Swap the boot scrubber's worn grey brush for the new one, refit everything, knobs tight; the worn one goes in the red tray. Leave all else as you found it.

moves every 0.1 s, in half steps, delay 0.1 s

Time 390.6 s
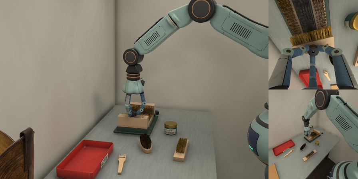C514 R499608579500600500562500422027t500479646i518511646m480509646e566496553

R500494502
hold
R500498500500500502500
hold
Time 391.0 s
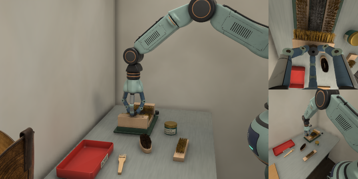C514 R499607579500600500581500441027t500479646i518511646m481509646e566496553

Rt500508497i488493494m512497496
R500498500t500506498i489494495m509498497
R500484502
R502472500
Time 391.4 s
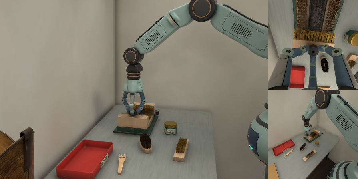C514 R499607579499600500581500442027t500479646i519511647m481510646e566495553

R509476494
R521488487500502500500
R543498471500504498500
R564502458500506498500
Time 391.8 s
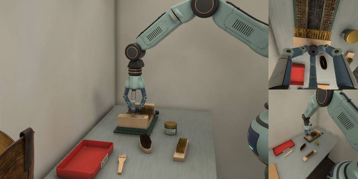C514 R503602577499600500580501441027t500479646i519511647m481510646e570489551

R580508446500508500500
R587516442500508500500t500507497m510497496
R587528442500508500500
R582544446500508498500
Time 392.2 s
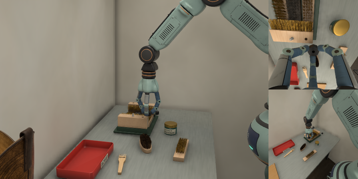C514 R518604567499600500578501437027t500479646i519511647m481510646e575480547

R569564455500508498500
R551576465500508498500
R530578479498506500500
R514568490498504500500i488493494
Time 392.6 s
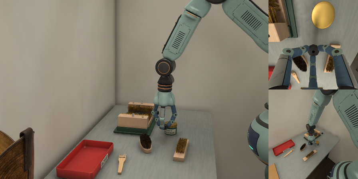C514 R533617558500600500573500432027t500479646i519511647m481510646e575480544

R505550497t500507497i486493493m511496495
R502530500i488494494m510497496
R500512500t500506498i488494495m509497497
hold
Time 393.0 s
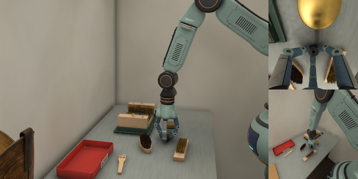C514 R535629556500600499572500431027t500479646i519511646m481510646e569487546

R500500500m510497496
Rt500507497i486493494m512496495
Rt500504498i491495496m507498497
R500500500500502500500t500501499i497498499m502499499
Rt500499500i501500500m499501500
R500502500500502500500t500497500i503502500m497502500
